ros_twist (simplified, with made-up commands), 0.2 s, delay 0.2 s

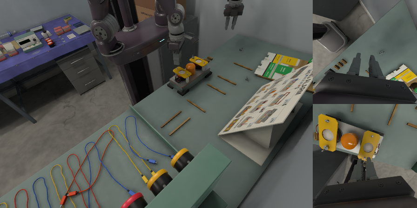R 313 30 149, 0 0 -100, 46 -89 0, 13. L 309 492 150, 0 0 -100, 77 64 0, 27. Base. Camera 807 -448 618, -56 34 -75, 64 76 -13

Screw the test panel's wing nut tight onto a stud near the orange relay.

right_twist: {linear: {x: 0.000, y: 0.001, z: -0.029}, angular: {x: 0.00, y: 0.00, z: 0.00}}
right_gripper: {position: 0.000}
left_twist: {linear: {x: 0.000, y: 0.000, z: 0.000}, angular: {x: 0.00, y: 0.00, z: 0.00}}
left_gripper: {position: 0.027}
cmd_vel: {linear: {x: 0.000, y: 0.000}, angular: {z: 0.00}}
